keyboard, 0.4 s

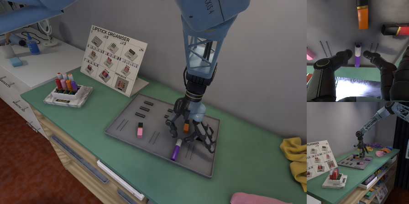R 154 528 418, -8 98 -19, 92 0 -40, 27, tips 0 -26 176, 30 123 159, 0 24 178, -30 123 158. Camera 581, 5 65 76, 100 -8 0

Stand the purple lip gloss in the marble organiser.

> d1 f1 s1 x1
